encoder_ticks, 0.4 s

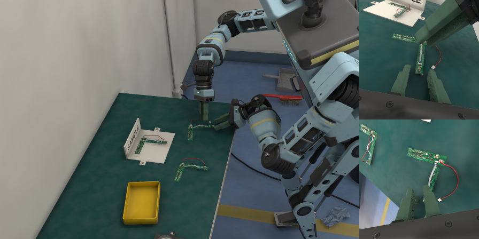R joints 83 44 -83 107 -101 54 43, 462 -99 58, 9 51 -85, 30 -83 -47, 18. L joints 56 6 -92 102 -24 -88 -97, 408 -87 18, 85 -16 -50, -19 -98 -1, 34. Torso joints 457. Base. Camera 605 1305 1289, -2 -75 -66, -99 10 -8
2996,2552,1102,3265,898,2666,2534,18,2688,2112,1002,3211,1772,1050,948,34,457,0,0,2048

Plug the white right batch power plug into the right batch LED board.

2933,2580,1161,3184,1146,2641,1976,18,2648,2146,947,3349,1716,934,946,34,457,0,0,2048
